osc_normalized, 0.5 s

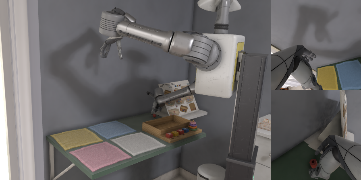R 623 -557 50, 35 -2 -94, -6 -100 0, 29, tips 13 20 134, 17 83 136, 7 47 80, -11 43 71. L 675 -17 528, 0 0 -100, -100 0 0, 104, tips 9 10 133, 25 -112 135, 6 -113 135, -11 -113 131. Base. Camera -195 1266 669, 47 -86 -22, -87 -49 4

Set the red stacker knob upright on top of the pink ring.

[-0.001, -0.023, -0.083, 0.000, 0.000, 0.000, 0.67, 0.009, 0.106, -0.013, 0.007, -0.112, -0.013, 0.002, -0.001, -0.010, 0.000, 0.000, -0.010, 0.000, 0.000, 0.000, 0.000, 0.000, 0.000, -1.00, 0.000, 0.000, 0.000, 0.000, 0.000, 0.000, 0.000, 0.000, 0.000, 0.000, 0.000, 0.000, 0.000, 0.000, 0.000]
